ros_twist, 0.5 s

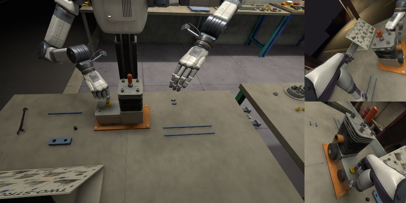R 473 -86 117, 3 2 -100, 77 64 3, 22, tips 15 21 125, 15 73 125, 7 43 74, -10 40 66, -21 39 59. L 547 253 271, 12 -12 -98, -69 70 -17, 96, tips 15 19 119, 21 -112 121, 4 -112 122, -12 -113 118, -28 -111 98. Base. Camera 993 80 626, -69 10 -72, 9 99 5

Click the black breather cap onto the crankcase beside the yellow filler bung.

right_twist: {linear: {x: 0.024, y: -0.044, z: 0.015}, angular: {x: -0.02, y: 0.02, z: -0.08}}
right_gripper: {position: 0.015}
right_thumb: {thumb_x: 0.001, thumb_y: 0.013, thumb_z: -0.002}
right_index: {index_x: 0.001, index_y: -0.011, index_z: -0.002}
right_middle: {middle_x: 0.000, middle_y: 0.000, middle_z: 0.000}
right_ring: {ring_x: 0.000, ring_y: 0.000, ring_z: 0.000}
right_little: {little_x: 0.000, little_y: 0.000, little_z: 0.000}
left_twist: {linear: {x: 0.000, y: 0.000, z: 0.000}, angular: {x: 0.00, y: 0.00, z: 0.00}}
left_gripper: {position: 0.096}
left_thumb: {thumb_x: 0.000, thumb_y: 0.000, thumb_z: 0.000}
left_index: {index_x: 0.000, index_y: 0.000, index_z: 0.000}
left_middle: {middle_x: 0.000, middle_y: 0.000, middle_z: 0.000}
left_ring: {ring_x: 0.000, ring_y: 0.000, ring_z: 0.000}
left_little: {little_x: 0.000, little_y: 0.000, little_z: 0.000}
cmd_vel: {linear: {x: 0.000, y: 0.000}, angular: {z: 0.000}}
